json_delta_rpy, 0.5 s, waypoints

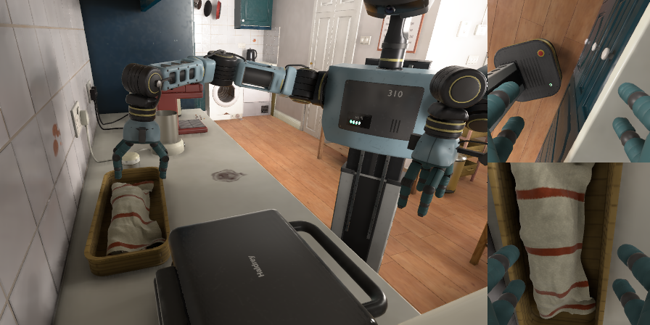R 570 -446 125, 10 -8 -99, -77 62 -12, 87, tips 19 -52 131, 19 51 131, -19 51 131, -19 -51 131. L 348 151 152, -1 0 -100, 97 -24 -1, 88, tips 19 52 131, 19 -52 131, -19 -52 131, -19 52 131. Base. Camera 985 122 442, -77 -49 -40, -55 84 3

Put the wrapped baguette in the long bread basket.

{"right": {"position": {"x": -107.5, "y": 16.9, "z": 45.5}, "rotation": {"roll": 0.2, "pitch": 0.4, "yaw": 0.0}, "grip": 0.80, "thumb": {"thumb_x": 0.0, "thumb_y": 0.3, "thumb_z": -0.1}, "index": {"index_x": 0.0, "index_y": -0.3, "index_z": -0.1}, "middle": {"middle_x": 0.0, "middle_y": 1.8, "middle_z": 0.0}, "ring": {"ring_x": 0.0, "ring_y": -1.7, "ring_z": 0.0}}, "left": {"position": {"x": -0.3, "y": 0.0, "z": 0.2}, "rotation": {"roll": 0.2, "pitch": -0.8, "yaw": 0.1}, "thumb": {"thumb_x": 0.0, "thumb_y": 0.2, "thumb_z": 0.0}, "index": {"index_x": 0.0, "index_y": -0.4, "index_z": -0.1}, "middle": {"middle_x": 0.0, "middle_y": -0.4, "middle_z": -0.1}, "ring": {"ring_x": 0.0, "ring_y": 0.2, "ring_z": -0.1}}, "base": {"forward": 0.0, "left": 0.1, "turn_left": 0.1}}
